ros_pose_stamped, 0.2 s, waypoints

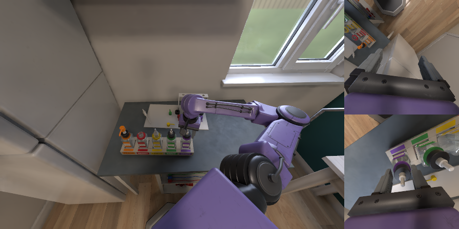R 337 -324 152, 0 0 -100, 79 61 1, 49. L 380 250 533, 0 0 -100, 0 100 0, 94. Base. Head -38 46. Camera 114 -49 659, 55 -43 -72, -61 -79 0
right_pose: {position: {x: 0.3366, y: -0.3241, z: 0.1518}, orientation: {x: 0.439, y: 0.899, z: 0.003, w: 0.001}}
right_gripper: {position: 0.0492}
left_pose: {position: {x: 0.3796, y: 0.2496, z: 0.5335}, orientation: {x: 0.000, y: 1.000, z: 0.000, w: 0.000}}
left_gripper: {position: 0.0940}
base: {forward: 0.0000, left: 0.0000, turn_left: 0.000}
head: {pan: -0.661, tilt: 0.804}

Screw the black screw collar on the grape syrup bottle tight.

right_pose: {position: {x: 0.3366, y: -0.3244, z: 0.1520}, orientation: {x: 0.440, y: 0.898, z: 0.000, w: -0.001}}
left_pose: {position: {x: 0.3794, y: 0.2496, z: 0.5335}, orientation: {x: 0.000, y: 1.000, z: 0.000, w: 0.000}}
